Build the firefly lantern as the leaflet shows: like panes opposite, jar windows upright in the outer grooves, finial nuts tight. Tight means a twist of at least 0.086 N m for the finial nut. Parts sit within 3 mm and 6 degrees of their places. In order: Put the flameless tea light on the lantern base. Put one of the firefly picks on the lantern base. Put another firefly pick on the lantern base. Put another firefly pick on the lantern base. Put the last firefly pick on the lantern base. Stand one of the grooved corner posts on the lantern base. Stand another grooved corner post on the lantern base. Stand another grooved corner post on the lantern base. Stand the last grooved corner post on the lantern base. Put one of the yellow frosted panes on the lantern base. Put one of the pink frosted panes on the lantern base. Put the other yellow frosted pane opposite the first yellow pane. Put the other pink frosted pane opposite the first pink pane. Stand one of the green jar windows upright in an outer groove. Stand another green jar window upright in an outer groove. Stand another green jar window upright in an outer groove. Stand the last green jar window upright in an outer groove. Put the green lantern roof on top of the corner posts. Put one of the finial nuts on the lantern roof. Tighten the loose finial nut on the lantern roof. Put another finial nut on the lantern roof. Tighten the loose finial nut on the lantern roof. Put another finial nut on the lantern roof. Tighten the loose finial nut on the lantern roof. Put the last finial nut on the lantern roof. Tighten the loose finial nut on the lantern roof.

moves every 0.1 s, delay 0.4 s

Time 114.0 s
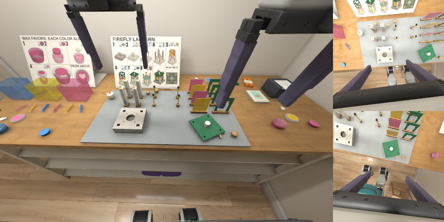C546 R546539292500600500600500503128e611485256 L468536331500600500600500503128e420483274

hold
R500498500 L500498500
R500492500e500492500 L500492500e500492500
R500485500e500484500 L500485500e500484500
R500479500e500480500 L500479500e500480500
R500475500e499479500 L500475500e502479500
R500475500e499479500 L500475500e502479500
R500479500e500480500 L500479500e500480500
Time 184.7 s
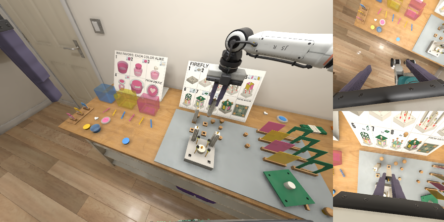C546 R557587348500600500594500466020e602518288 L426536290500600500598500521128e377494240

R487493478499544500500
R488496480500545500500e501488493
R488497480500545501500e501488493
R488497481500544501500e500489494
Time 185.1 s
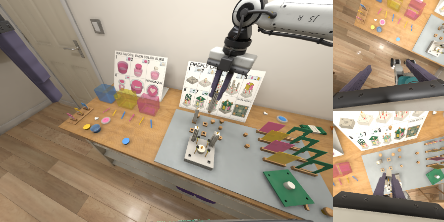C546 R551572338500600500569500428020e603509284 L426537290500600500598500521128e377495240

R489498482500544501500e499489494
R489498483500544500500e498489494
R489498483499544500500e497488495
R488498482500544501500e496487494
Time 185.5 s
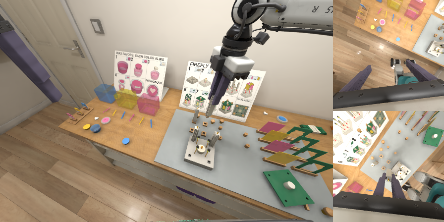C546 R545570329500600500508500400020e604504281 L426537290500600500598500521128e377495240

R488498482500544500500e496486493
R489499481500545500500e494486493
R488500481500545500500e494485493
R487501479500544500500e492484493
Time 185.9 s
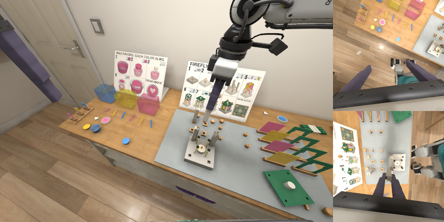C546 R541569321500600500443500417020e603498279 L426536290500600500598500521128e377495240

R486504477500544500500e491483492
R484508475500544501500e488483492
R485521476500536501500
R487539479499522500500
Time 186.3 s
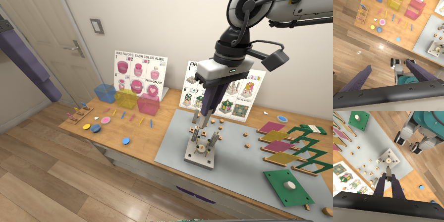C546 R535569313500600501404501472020e600492275 L426536290500600500598500521128e377495240

R491549486499511500500
R496550494
R499542499
R500531500
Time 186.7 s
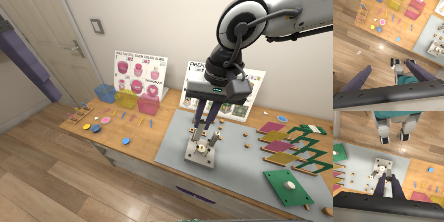C546 R529576302500600501404500529020e595485273 L426536290500600500598500521128e377495240

R501518500e499510508
R501507500
R500501500
hold
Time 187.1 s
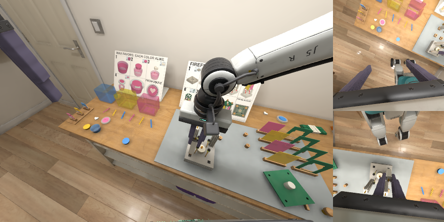C546 R527596299501600500406501535020e589489281 L426536290500600500598500521128e377494240

hold
hold
hold
hold
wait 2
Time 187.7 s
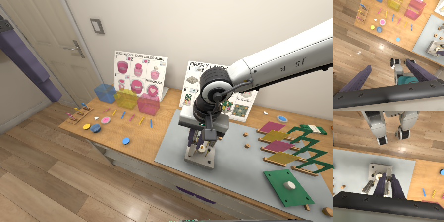C546 R527599299500600500406500535020e588492283 L426536290500600500598500521128e377494240

R500501500
R501503500
R501505500
R500505500
R500505500e502506504
R500505500e503508504
R500506500e502507504
R500506500e502506504
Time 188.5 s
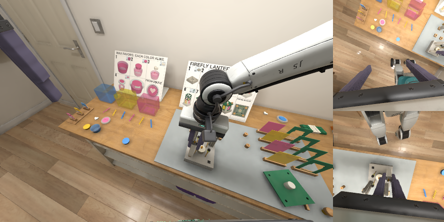C546 R527601299500600500406500535020e588493283 L426536290500600500598500521128e377494240

R500505500e502506503
R500503500
R500501500
hold
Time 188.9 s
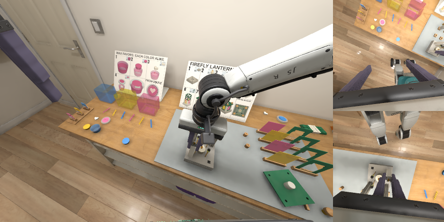C546 R527604299500600500406500535020e589496285 L426536290500600500598500521128e377495240

hold
R500501500500500500514
hold
hold
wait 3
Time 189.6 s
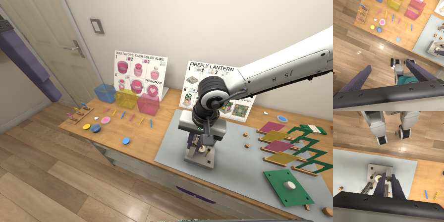C546 R527604299500600500406500535020e589497286 L426536290500600500598500521128e377494240

R500495500
R500483500
R502474506500497500500
R506473521500491500500
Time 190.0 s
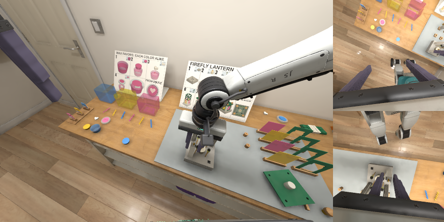C546 R527605299500600500406500535034e589497286 L426536290500600500598500521128e377494240

R509478535500482500500
R511489542500471500500
R511497543500463500500
R511500540500460500500
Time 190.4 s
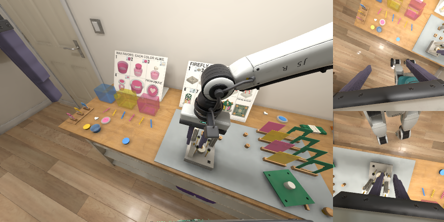C546 R528597302500600501405500531034e591495284 L426536290500600500598500521128e377494240

R511501537500460500500
R510501536501460500500e496513509
R510502537501460500500e493511509
R510502539501460500500
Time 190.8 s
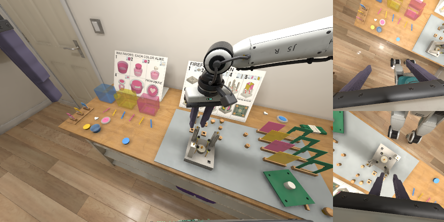C546 R533592320500600500401500485034e595500285 L426536290500600500598500521128e377494240

R511504540501462500500
R511506540501467500500
R509509534500476499500
R506511524501487499500
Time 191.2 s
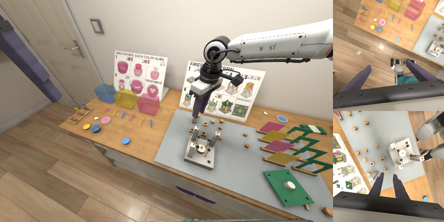C546 R537593336500600500428499431034e594507289 L426536290500600500598500521128e377494240

R503511514501495500500
R502506506
hold
hold
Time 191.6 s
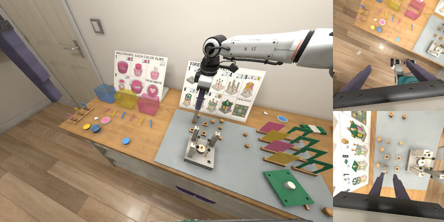C546 R542596352500600499464499407034e589515294 L426536290500600500598500521128e377495239

hold
hold
R500512500
R501525500
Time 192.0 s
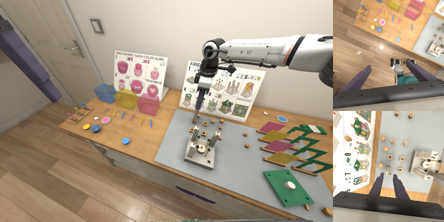C546 R543598354500600500466500406034e587518295 L426536290500600500598500521128e377494240

R501527500
R501521500
R500512500501500500500
hold
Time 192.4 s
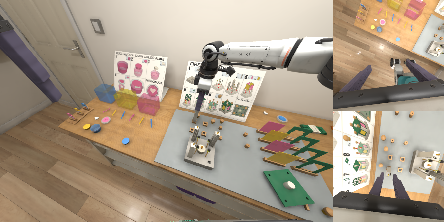C546 R543602354500600500466500406034e587519296 L426536290500600500598500521128e377494240

hold
hold
R500500500500500500479
hold
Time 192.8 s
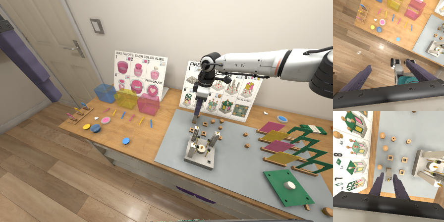C546 R543609354500600500466500406034e587523297 L426536290500600500598500521128e377495240

hold
hold
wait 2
R500493500
R500482500500500500492
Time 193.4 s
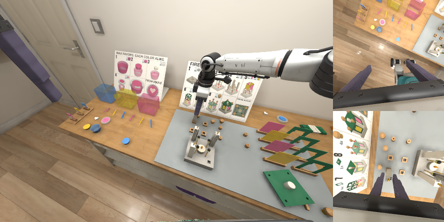C546 R543609354500600500466500406021e587523296 L426536290500600500598500521128e377495240

R500469497
R500458490500501500500e506475492
R501454479500508500500
R503458465499518500500
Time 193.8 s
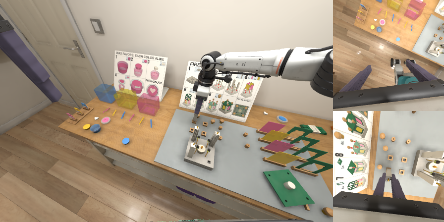C546 R543607354500600500466500406020e587522296 L426536290500600500598500521128e377494239

R504466455499529500500
R503475451499538500500
R503481451498542500500e520478475
R503484454498544500500
